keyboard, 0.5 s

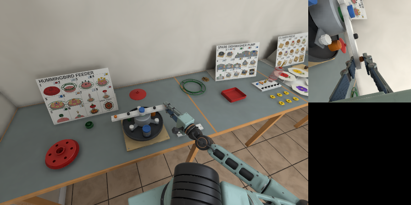R 74 567 529, -55 3 83, -2 -100 2, 25. Base. Camera 728, 0 71 70, 100 0 0

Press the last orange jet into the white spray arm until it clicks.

> a1 r1 w3 q2 x3
